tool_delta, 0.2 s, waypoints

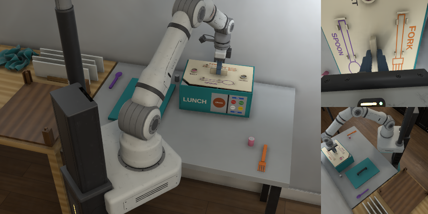R 251 1015 1558, -2 100 -2, 22 2 98, 11. Base. Camera 1177, -1 62 79, 100 1 0

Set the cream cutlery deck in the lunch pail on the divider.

R500500506498498500489 B500500500
